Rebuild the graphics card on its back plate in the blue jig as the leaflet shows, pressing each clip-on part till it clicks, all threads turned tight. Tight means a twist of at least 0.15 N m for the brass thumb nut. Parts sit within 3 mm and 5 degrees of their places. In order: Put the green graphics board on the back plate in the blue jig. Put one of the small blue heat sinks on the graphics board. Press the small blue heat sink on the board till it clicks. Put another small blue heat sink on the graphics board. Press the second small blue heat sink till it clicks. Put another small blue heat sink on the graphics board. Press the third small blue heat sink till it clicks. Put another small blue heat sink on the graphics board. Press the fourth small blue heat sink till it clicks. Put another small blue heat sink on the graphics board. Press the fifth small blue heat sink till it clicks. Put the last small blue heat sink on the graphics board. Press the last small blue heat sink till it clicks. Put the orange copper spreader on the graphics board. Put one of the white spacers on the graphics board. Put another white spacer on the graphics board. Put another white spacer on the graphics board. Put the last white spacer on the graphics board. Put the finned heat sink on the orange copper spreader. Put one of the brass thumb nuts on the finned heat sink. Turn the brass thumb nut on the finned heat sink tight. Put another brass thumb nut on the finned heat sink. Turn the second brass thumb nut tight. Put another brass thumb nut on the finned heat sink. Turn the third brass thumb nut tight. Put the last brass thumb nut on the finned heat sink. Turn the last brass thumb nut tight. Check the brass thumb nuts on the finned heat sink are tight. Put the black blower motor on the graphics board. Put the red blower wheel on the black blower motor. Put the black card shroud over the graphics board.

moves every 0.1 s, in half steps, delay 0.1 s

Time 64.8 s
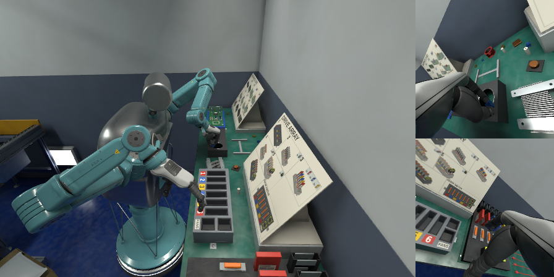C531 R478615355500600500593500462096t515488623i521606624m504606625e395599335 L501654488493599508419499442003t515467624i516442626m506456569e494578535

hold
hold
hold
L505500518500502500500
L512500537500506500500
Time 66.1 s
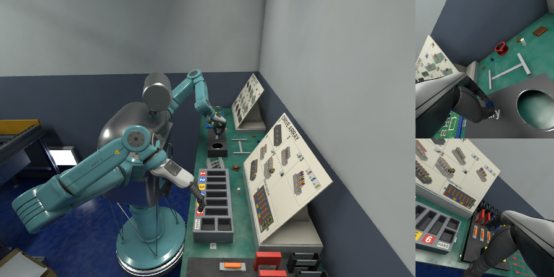C531 R477615355500600500593500462096t515488623i521606624m504606625e395599335 L512654522495599509410499457003t515467624i516442626m506456569e475589576

L515500612499516498500
L509500613501516497500
L502500609502518499500
L496500610502518499500
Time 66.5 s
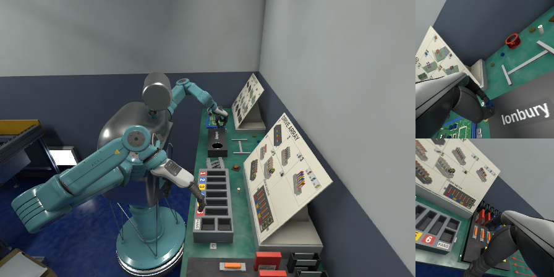C531 R477615355500600500593500462096t515488623i521606624m504606625e395598335 L515654545497600509405500469004t516468624i516442625m506456568e452607594

L487500610502516499500
L481500611502516499500
L475500608502516499500
L469500606501516502500
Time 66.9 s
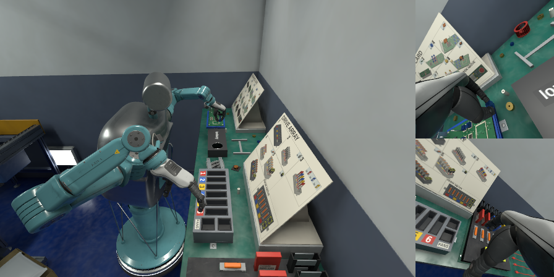C531 R477615355500600500593500462096t515488623i521606624m504606625e395598335 L513654568498600510402500480004t516468624i516442625m506456568e431624597

L467500605501518502500e439548487
L465500606502518499500e453546484
L466502603502516499500e461532486
L467506598502514499500e474522489
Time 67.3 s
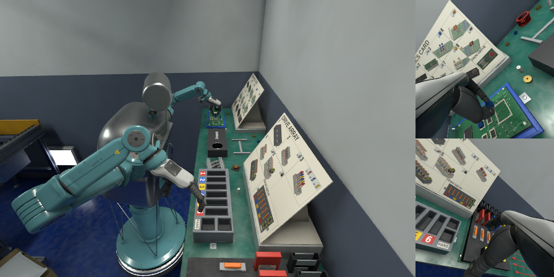C531 R478615355500600500593500462096t515488623i521606624m504606625e395599335 L507654590499600510400500493004t516468624i516442625m506456568e418634594

L471526583501512502500e479518490
L479546563501510502500e484520490
L488552533
L496544513502502499500
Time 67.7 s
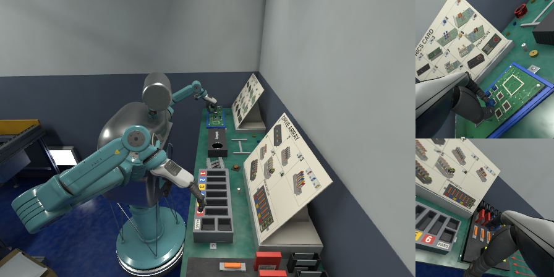C531 R477615355500600500593500462096t515488623i521606624m504606625e395599335 L501659607500600510400500502004t516468624i516442625m506456568e413639592

L498526501
L500510500
hold
hold
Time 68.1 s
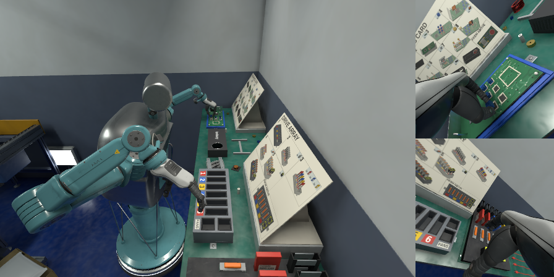C531 R477615355500600500593500462096t515488623i521606624m504606625e395599335 L500665609500599510400500503004t516468624i516442625m506456568e411641591

hold
L502506499500496500500
L502510499500492500500
L502512499
L500510500
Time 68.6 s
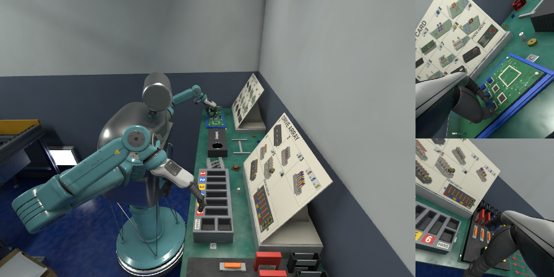C531 R477615355500600500593500462096t515488623i521606624m504606625e395599335 L500666609500599510400500500004t516468624i516442625m506456568e410641591

L500508500
hold
hold
hold
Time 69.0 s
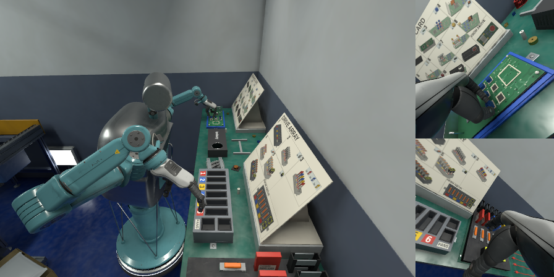C531 R477615355500600500593500462096t515488623i521606624m504606625e395599335 L500667609500599510400500499004t516468624i516442625m506456568e410641591

Lt500498500i500502500
Lt500501500i500501500
Li500499500
Lt500502500i500498500
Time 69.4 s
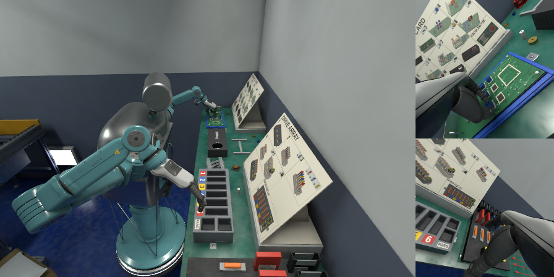C531 R477615355500600500593500462096t515488623i521606624m504606625e395599335 L500667609500599510400500499005t515468624i516441626m506456568e410641591

Lt500502500i500497500
Lt500502500
Lt500501500i499497500m500500502
Li499497500
Lm500500502
L500498500m500500502
